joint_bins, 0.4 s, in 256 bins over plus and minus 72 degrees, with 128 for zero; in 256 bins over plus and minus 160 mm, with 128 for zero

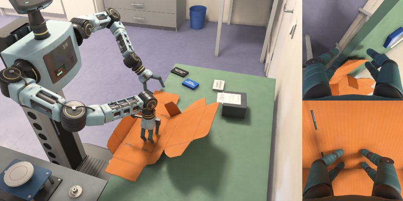R joints 70 9 -87 62 73 -80 -36, 528 -27 817, 0 0 -100, 1 100 0, 39, tips 19 -28 131, 19 27 131, -19 29 131, -19 -29 131. L joints -3 81 -38 126 9 -39 -67, 438 307 820, 68 -8 -73, 61 61 51, 63, tips 19 40 131, 19 -40 131, -19 -41 131, -19 40 131. Torso joints 700. Base. Camera 896 -790 1770, -31 69 -65, 93 36 -7

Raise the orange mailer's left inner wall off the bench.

128 128 128 129 128 128 128 100 128 128 128 128 128 128 128 128 128 128 128 128 149 130 132 116 225 127 73 145 128 128 128 128 128 128 128 128 128 128 128 128 128 128 128 128
